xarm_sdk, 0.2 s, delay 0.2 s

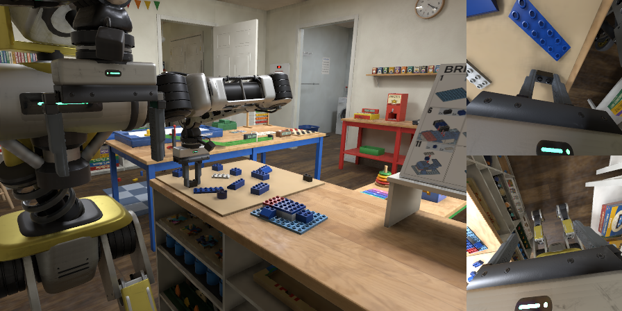R 278 20 1049, 0 0 -100, 0 -100 0, 110. L -158 401 826, 0 0 -100, -3 -100 0, 32. Base. Camera 676 -103 1144, -75 61 -23, 63 78 1
right.set_servo_cartesian([278.4, 19.5, 1048.7, -180.0, 0.0, 0.0])
right.set_gripper_position(850)
left.set_servo_cartesian([-158.3, 400.9, 826.1, -180.0, 0.2, -1.9])
left.set_gripper_position(246)
base.move(0.0, 0.0, 0.0)

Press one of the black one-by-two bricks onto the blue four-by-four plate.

left.set_servo_cartesian([-158.3, 400.9, 826.2, -179.7, 0.1, -1.9])
left.set_gripper_position(160)
base.move(-0.2, 0.0, 0.0)
